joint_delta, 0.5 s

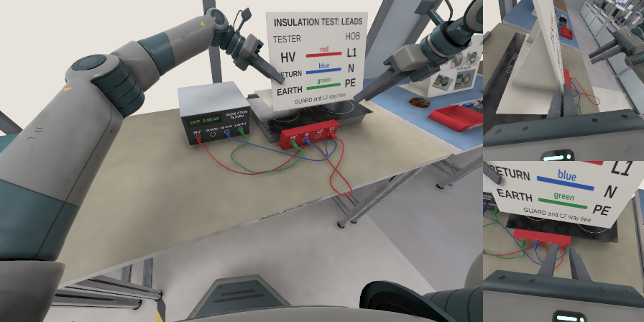R joints 89 73 -55 112 -92 94 26, 589 -446 218, 51 11 -85, 21 -98 0, 30. L joints 99 3 -85 49 -40 66 -22, 717 -206 231, -13 -83 -55, -84 -20 50, 3. Torso joints 577. Base. Camera 135 -11 452, 68 -7 -73, -10 -99 0

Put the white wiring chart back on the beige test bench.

R499500500501500499500500 L535670498728522460555497 B500500500
